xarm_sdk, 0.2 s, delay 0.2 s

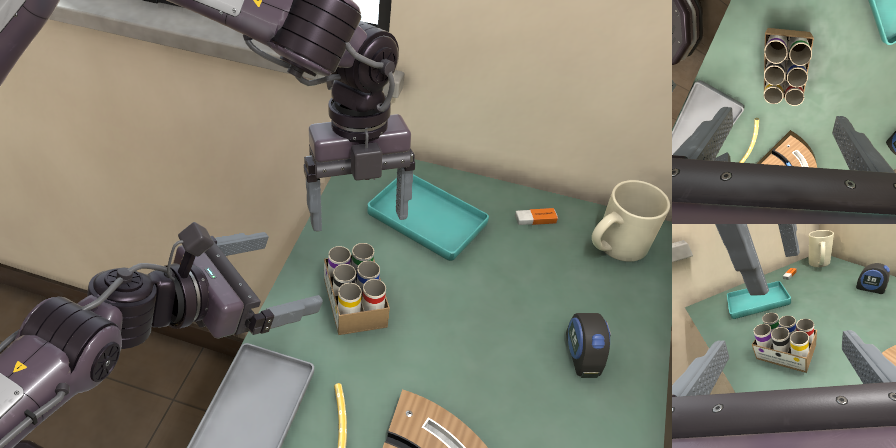R 467 371 143, 43 84 -34, 89 -46 0, 110. L 517 473 178, 11 -13 -98, 77 64 0, 97. Camera 795 -138 855, -31 62 -72, 88 47 2
right.set_servo_cartesian([467.3, 370.8, 143.1, -179.6, -69.9, 62.4])
right.set_gripper_position(850)
left.set_servo_cartesian([516.5, 473.4, 177.8, 180.0, 10.0, 129.7])
left.set_gripper_position(750)

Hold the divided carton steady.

right.set_servo_cartesian([467.2, 371.0, 106.5, -179.6, -69.9, 62.4])
left.set_servo_cartesian([516.2, 472.9, 140.8, 180.0, 10.0, 129.7])
